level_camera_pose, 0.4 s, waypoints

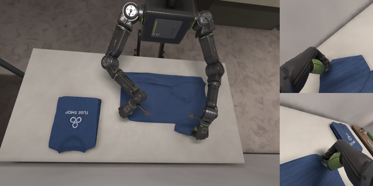R -8 912 129, -3 100 -4, -80 -5 -60, 0, tips 15 33 124, 20 47 124, 4 46 124, -13 47 121, -28 49 110. L 456 899 6, 0 100 -6, 3 6 100, 0, tips 14 -38 125, 21 -50 126, 4 -49 126, -12 -47 122, -28 -48 109. Base. Camera 1740, 9 95 31, 100 -10 0
R498728282497600496420495440000t500500500i500500500m500500500r500500500l500500500 L614725251500600494503506600000t500500500i500500500m500500500r500500500l500500500 B500500500

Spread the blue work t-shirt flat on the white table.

R498724284493599492429489430000t502518494i500491496m500497499 L614715256500599486503513599000t503479492i499512495m501506497r500499500
